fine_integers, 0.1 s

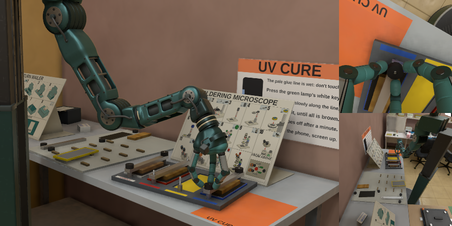R 500 -274 65, 0 0 -100, -60 80 0, 29, tips 0 -24 152, 20 11 151, -20 11 151. Base. Camera 237 -1385 467, 13 98 -18, 99 -13 2
49990,-27355,6461,-9850,29809,70,2944,0,-2372,15159,1951,1126,15112,-1975,1140,15126,0,0,0

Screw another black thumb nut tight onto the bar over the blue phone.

49997,-27357,6447,-9843,29818,40,3685,0,-2469,15256,2135,1241,15246,-2190,1249,15223,13,0,6
